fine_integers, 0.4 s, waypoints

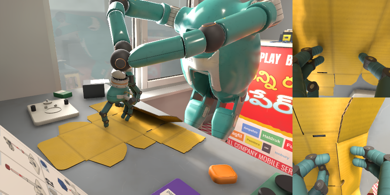R 505 -97 37, 4 12 -99, -100 -4 -4, 37, tips 0 -29 129, 12 24 133, -12 28 131. L 603 -42 21, 1 -20 -98, 100 3 0, 70, tips 0 44 144, 12 -44 145, -12 -43 145. Base. Camera 982 539 344, -64 -70 -32, -74 68 0
50522,-9704,3656,-21781,20974,894,3742,0,-2889,12936,1152,2350,13294,-1151,2776,13052,60309,-4213,2086,20756,21471,-2147,6977,0,4361,14429,1151,-4400,14501,-1152,-4252,14531,0,0,0

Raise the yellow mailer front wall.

46464,-9399,7869,-21730,19831,-1296,3601,0,-2888,12933,1151,2081,13245,-1152,2806,13063,60193,-4138,940,20706,21403,-2021,7600,0,4381,14428,1151,-5559,14620,-1152,-4271,14546,0,0,0
